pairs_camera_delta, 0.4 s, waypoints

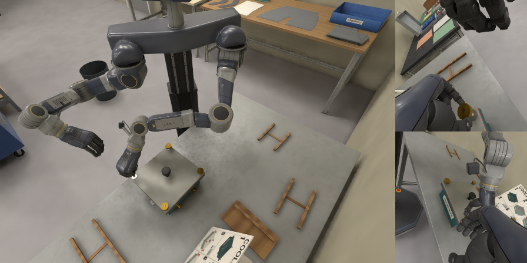R -432 72 855, 5 65 76, 100 0 -6, 40, tips 15 19 124, 21 74 126, 4 74 125, -13 75 122, -28 76 109. L -285 175 881, 5 65 76, 61 -62 49, 14, tips 15 -26 124, 15 -64 125, 7 -45 63, -10 -43 56, -22 -42 51. Base. Camera 916, -5 -65 -76

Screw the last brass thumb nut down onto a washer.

R: position x=+0 y=+0 z=+0 grip=+1 thumb thumb_x=+0 thumb_y=+0 thumb_z=+0 index index_x=+0 index_y=-1 index_z=+0 middle middle_x=+0 middle_y=+0 middle_z=+0 ring ring_x=+0 ring_y=+0 ring_z=+0 little little_x=+0 little_y=+0 little_z=+0 | L: position x=+1 y=+3 z=+4 grip=-14 thumb thumb_x=+1 thumb_y=-11 thumb_z=-2 index index_x=+1 index_y=+11 index_z=-3 middle middle_x=+0 middle_y=+0 middle_z=+0 ring ring_x=+0 ring_y=+1 ring_z=+0 little little_x=+0 little_y=+0 little_z=+0 | base forward=+0 left=+0 turn_left=+0.0
